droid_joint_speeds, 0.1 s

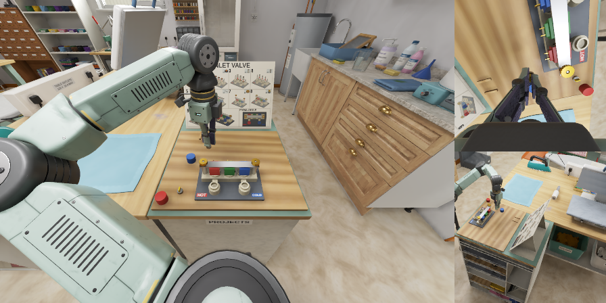R joints -69 110 65 109 62 105 -122, 629 62 119, 1 0 -100, -96 29 -1, 3. Torso joints 559. Base. Head 0 43. Camera 239 0 434, 73 0 -68, 0 -100 0

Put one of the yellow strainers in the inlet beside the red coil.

[-0.34, 0.07, -0.41, 0.43, -0.40, 0.03, -0.73, 1.00, 0.002, 0.000, 0.000, 0.00, 0.00, 0.00]
